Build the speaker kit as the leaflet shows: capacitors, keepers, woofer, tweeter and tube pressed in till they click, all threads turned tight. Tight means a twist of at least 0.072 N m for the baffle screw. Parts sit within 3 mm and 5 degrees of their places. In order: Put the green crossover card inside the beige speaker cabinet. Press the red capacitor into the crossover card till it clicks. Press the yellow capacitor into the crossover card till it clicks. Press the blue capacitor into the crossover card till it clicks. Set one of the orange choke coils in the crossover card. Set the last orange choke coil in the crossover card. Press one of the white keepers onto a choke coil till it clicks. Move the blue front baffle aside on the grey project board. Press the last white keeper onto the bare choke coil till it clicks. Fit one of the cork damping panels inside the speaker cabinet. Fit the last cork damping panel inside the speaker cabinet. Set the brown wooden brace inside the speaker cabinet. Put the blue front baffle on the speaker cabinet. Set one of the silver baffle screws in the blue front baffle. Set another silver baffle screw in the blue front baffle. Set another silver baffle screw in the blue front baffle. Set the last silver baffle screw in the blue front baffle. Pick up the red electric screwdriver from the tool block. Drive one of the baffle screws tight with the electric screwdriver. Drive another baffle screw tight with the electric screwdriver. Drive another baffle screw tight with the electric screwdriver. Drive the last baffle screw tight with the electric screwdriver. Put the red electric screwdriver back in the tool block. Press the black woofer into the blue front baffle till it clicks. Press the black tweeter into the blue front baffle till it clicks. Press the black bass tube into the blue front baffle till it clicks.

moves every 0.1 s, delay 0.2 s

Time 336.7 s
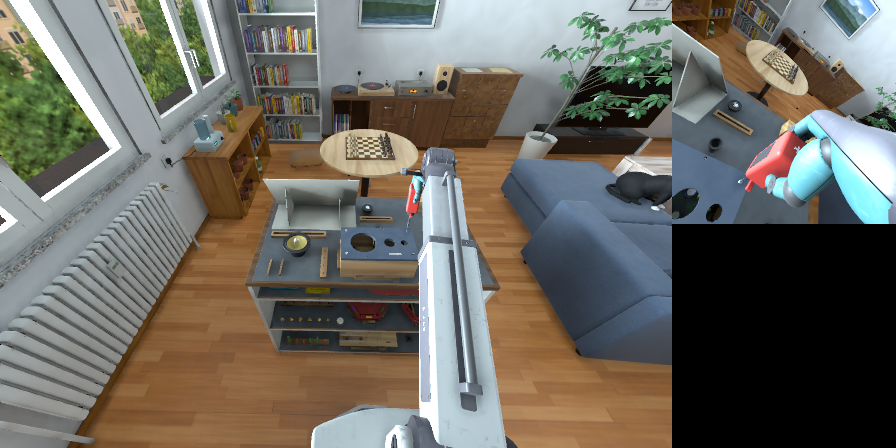C544 R571639440500600498516502599036t516520622i523571623m506571623r492529564l483531556e566594389

R500499501
hold
hold
hold
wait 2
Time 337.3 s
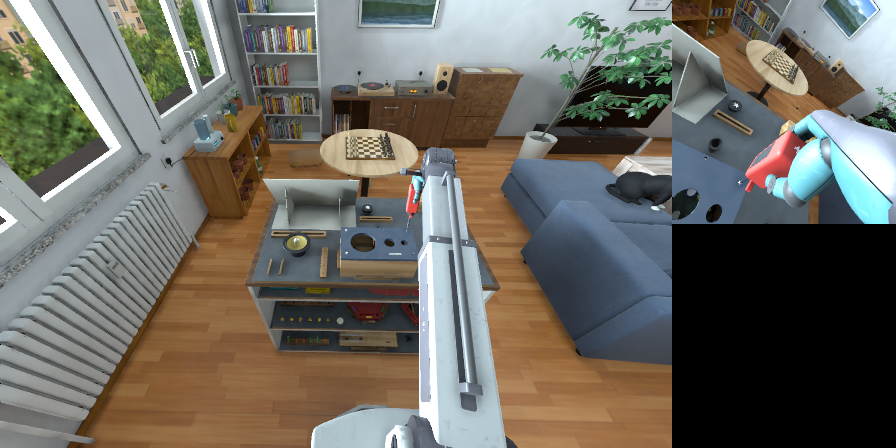C544 R571639440500600498516502599036t516520622i523571623m506571623r492529564l483531556e566594389

R501500500
R501502500
R500505500500501500500t501528491i499484496
R500506500
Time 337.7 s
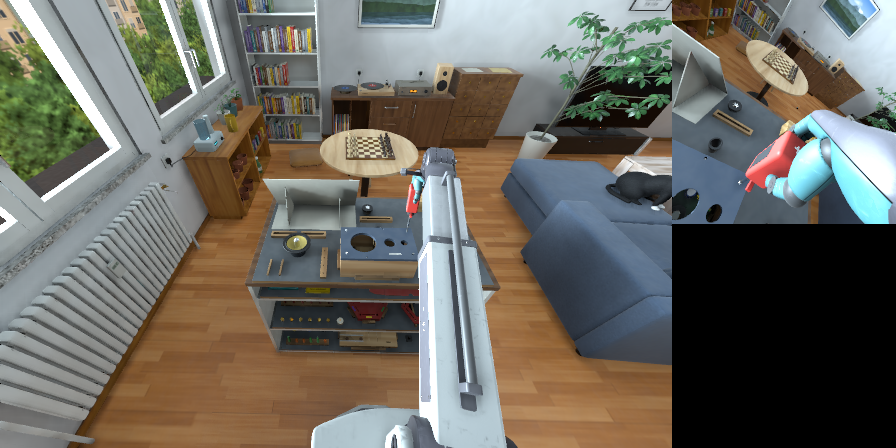C544 R571639440500600498516502599036t516520622i523571623m506570623r492529564l483531556e566594389

R501507500
R501507501500500500500
hold
R500507501
